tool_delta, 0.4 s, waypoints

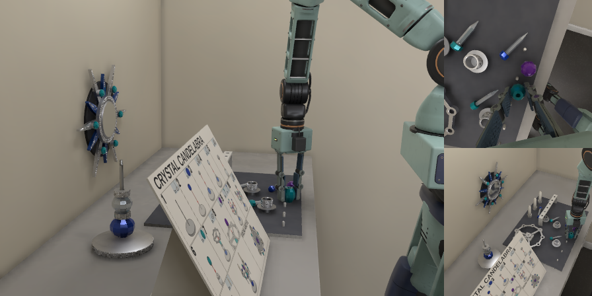R 195 432 1313, 1 100 0, 93 -1 36, 33. Base. Camera 1268, 1 23 97, 100 -2 0

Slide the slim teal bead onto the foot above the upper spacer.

R500497453500500499496 B500500500
